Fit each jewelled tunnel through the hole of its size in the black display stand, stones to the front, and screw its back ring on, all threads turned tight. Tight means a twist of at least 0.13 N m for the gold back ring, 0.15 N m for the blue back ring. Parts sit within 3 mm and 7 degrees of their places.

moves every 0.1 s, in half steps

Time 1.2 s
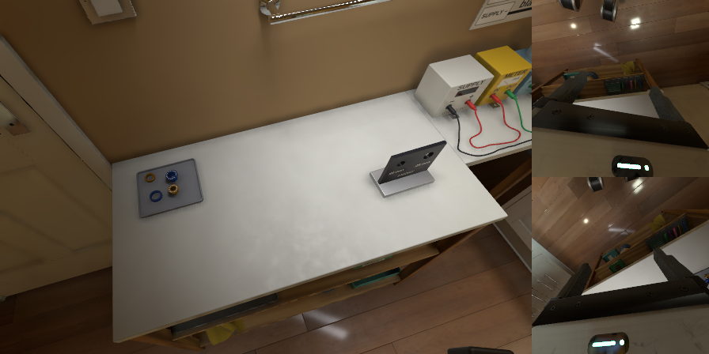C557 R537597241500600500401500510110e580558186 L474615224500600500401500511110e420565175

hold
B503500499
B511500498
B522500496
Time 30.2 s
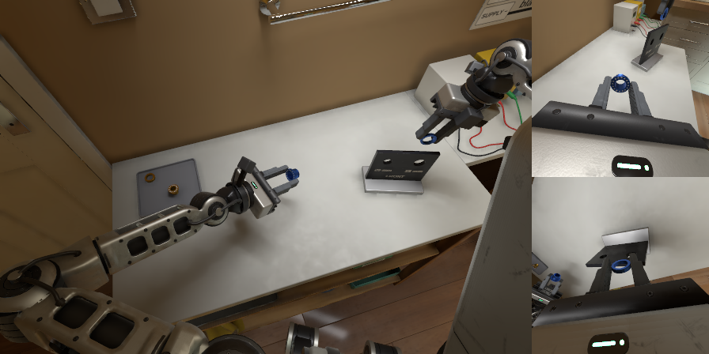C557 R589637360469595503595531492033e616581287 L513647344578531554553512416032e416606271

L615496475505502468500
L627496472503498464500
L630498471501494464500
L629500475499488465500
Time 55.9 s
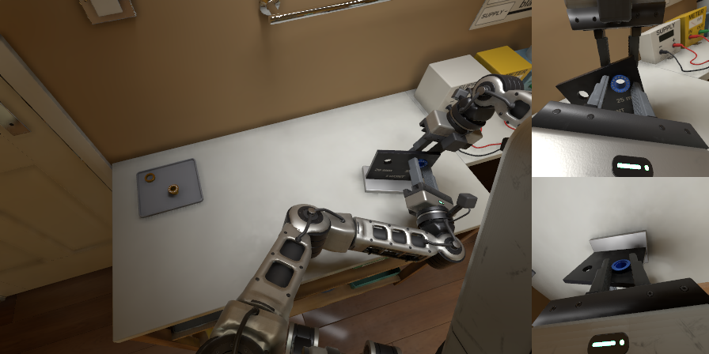C557 R589653358469595503595531491033e621588287 L589652353509500600588547492040e514637305

L500498500492500394500
L500500500491500396500
L500500500491500396500
L500498500491500396500
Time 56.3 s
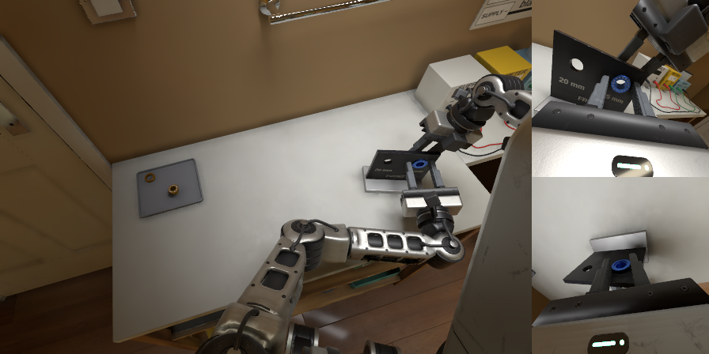C557 R589653358469595503595531492033e621588287 L589652353509500600595470492040e513645300

L500498498491500396500e499526480
L500500498492500394500
L500500498492500394500
L500500500491500396500
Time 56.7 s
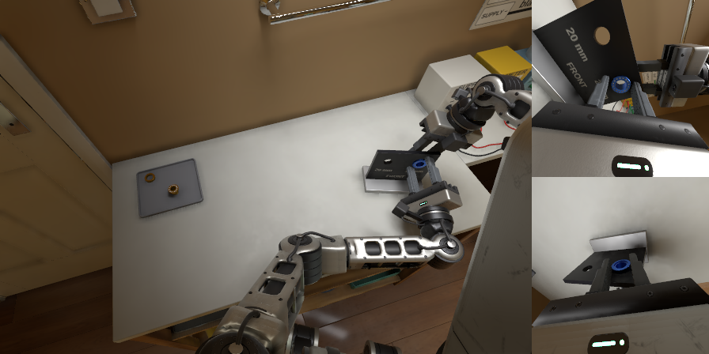C557 R589653358469595503595531492033e621588287 L589652353509500600545411496040e512651295

L500500500491500396500
L500500498490500402500e503518480
L500500498493500422500
L500500500496500445500
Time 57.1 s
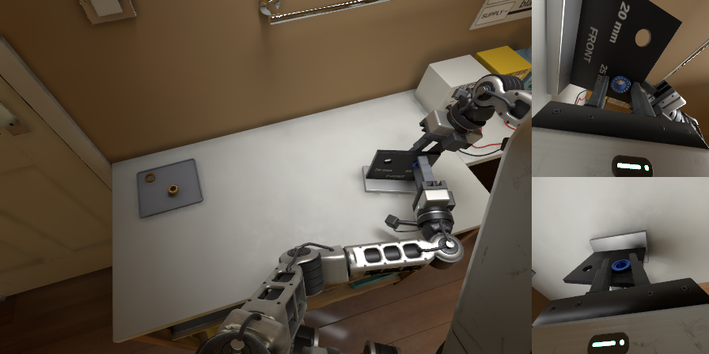C557 R589653358469595503595531492033e621588287 L589652353509500600476403502040e513656290

L500500500498500469500
L500500498498500486460
L500498500
hold
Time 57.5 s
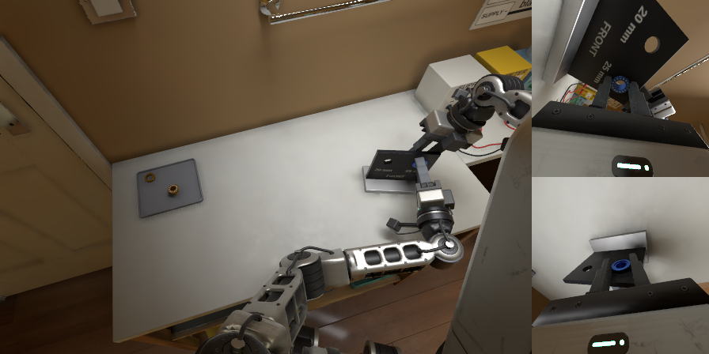C557 R589653358469595503595531492033e621588287 L589651353508500600461408503032e513657289

hold
L500500500502500514500
L500500500506500557500
L500500500508500596500
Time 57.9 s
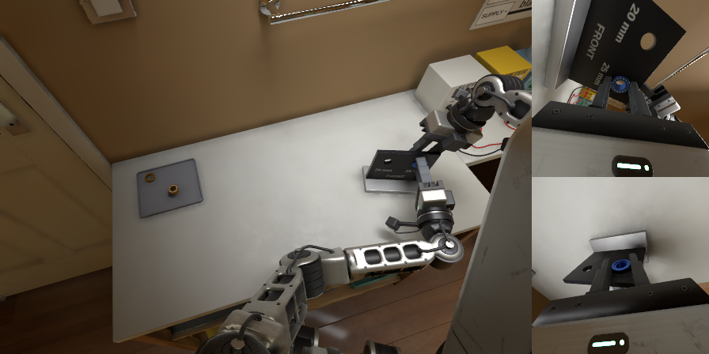C557 R589653358469595503595531492033e621588287 L589651353508500600479402502032e513656290

L500500500510500611500e496474530
L500500500510500611500
L500500500510500613500
L500502500510500613500
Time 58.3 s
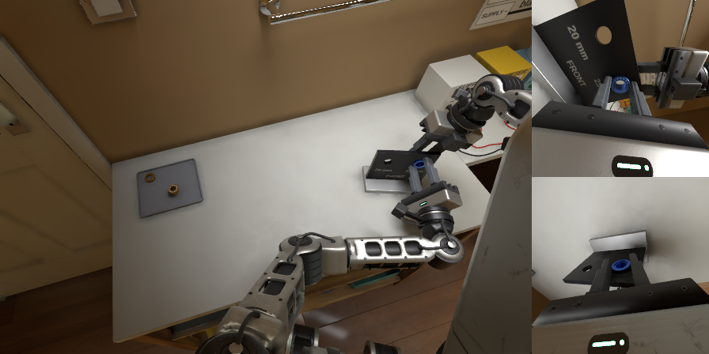C557 R589653358469595502595531492033e621588287 L589651353509500600559419495032e512650296

L500502500510500613500e502468529
L500502500510500613500
L500502500510500613500
L500502500510500613500
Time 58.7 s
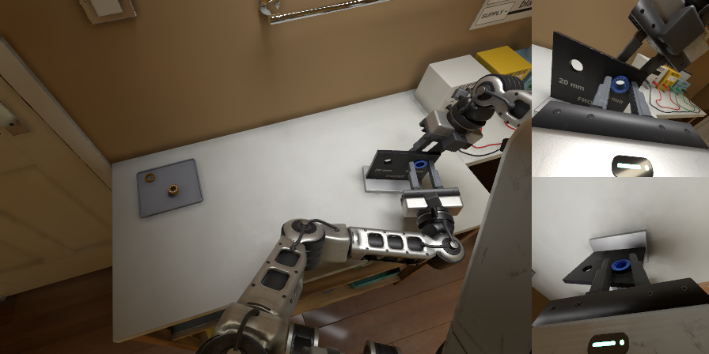C557 R589653358469595502595531492033e621588287 L589651353509499600599491491032e513643302

L498502502510498613500
L498502502510498613500e511458520
L498502502510498613500
L498502502510498613500
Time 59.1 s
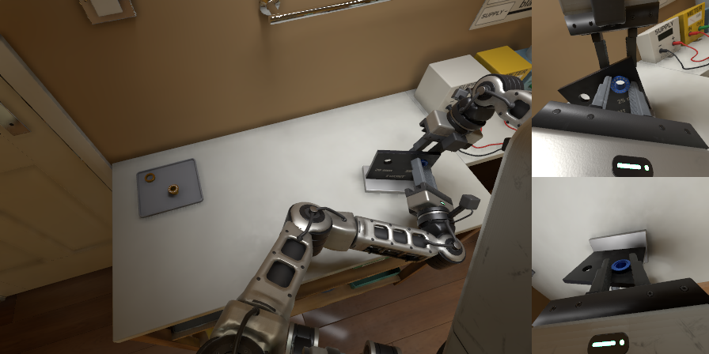C557 R589653358469595502595531492033e621588287 L590651353509499600572569494032e515634306

L498502502510498613500
L498502502510498613500
L496502501510498613500
L496500501508498598500e517454507
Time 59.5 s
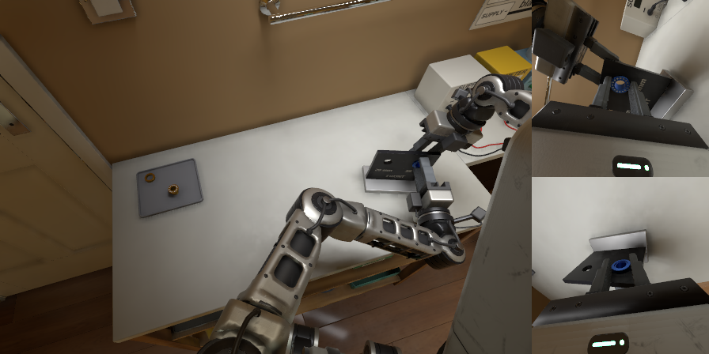C557 R589653358469595502595531492033e621588287 L590651353509499600496600501032e518626308

L496500501504498557500
hold
hold
R498500498499500490500
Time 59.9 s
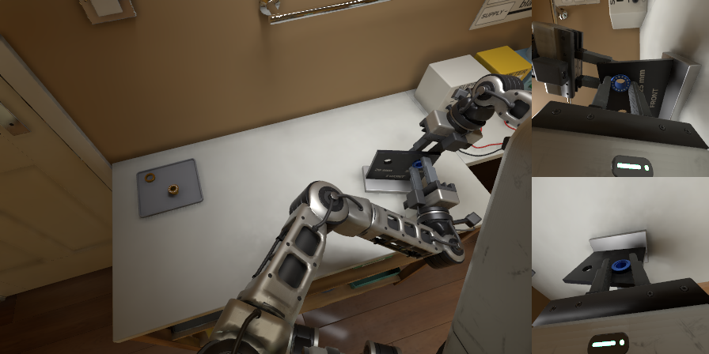C557 R589653358469595502595531492033e621588287 L589651353508500600472596503032e520622309

R498500498499500480500
R498500498498500471500
R498500498497500467500e464494509
R498500498497500465500
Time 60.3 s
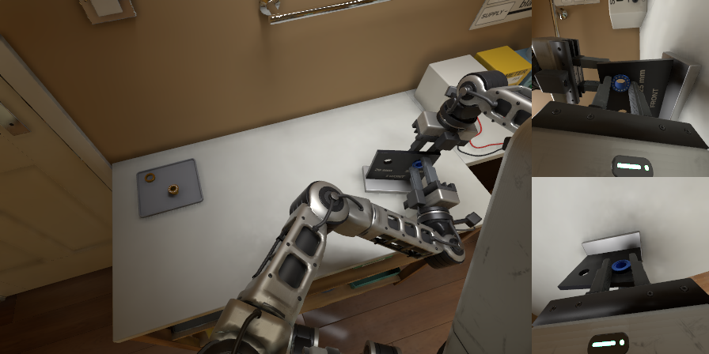C557 R590653358488599501599512491032e615586289 L589651353508500600472596503032e520622309

R498500498497500467500e462504511
R498500498497500465500
R498500498495498465500
R498500498495500465500e448514510
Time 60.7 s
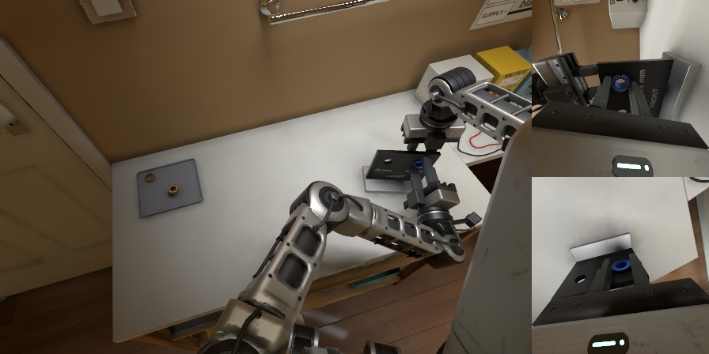C557 R590653358513599499599487491032e605586291 L589651353508500600472596503032e520622309

R498500498497500465500
R498500498497500465500e450526511
R498498498497498465500
R498498498498500473500
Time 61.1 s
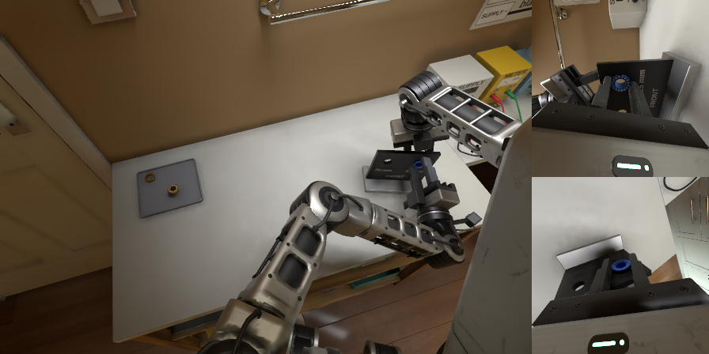C557 R590653358536593497593464492032e595591293 L589651353508500600472596503032e520622309

R498498498499500482500e473520504
R498500498
hold
hold
R500500500500500500500
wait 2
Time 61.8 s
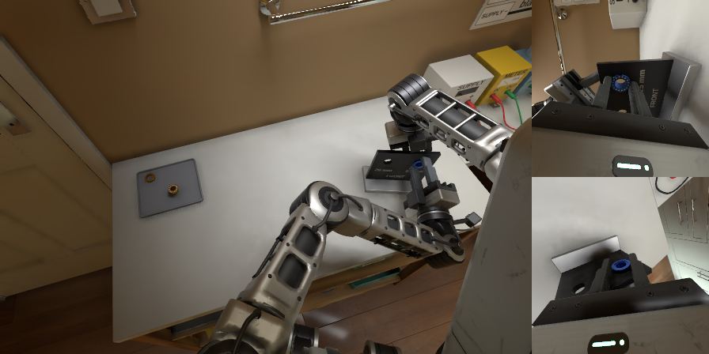C557 R590653358542591496590458492032e593594293 L589651353508500600472596503032e520622309

hold
R500500500500500500512 L502502500500502500510
hold
hold
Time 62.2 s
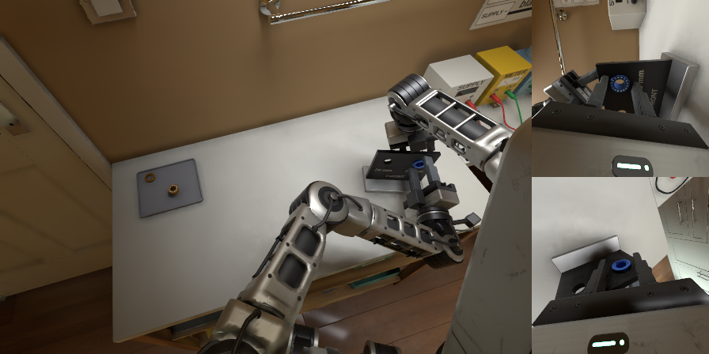C557 R590653358542591496590458492044e593594293 L589652353509500600472596503042e520622309

L500498500
L499496496500502500500
L500494488496510499500e492476511
L493494479492522497500e478450523
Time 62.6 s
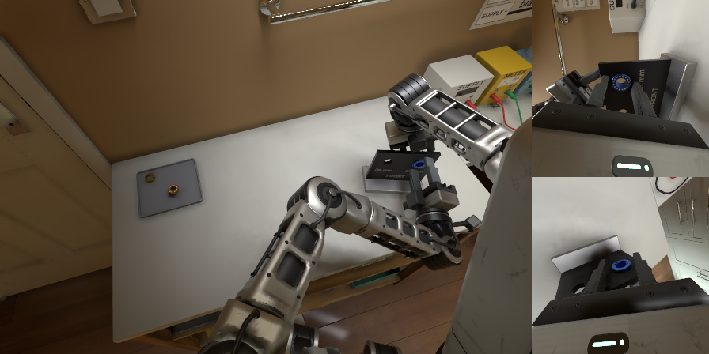C557 R590653358542591496590458492044e593594293 L589651351514502599472596503042e519620310

L476490470486536496500e442428538
R498494500500500498500 L449488464481548493500e392428547
R491484503503496496500 L414484469476552486500e342430543
R485464504505492495500 L390484476474548484500
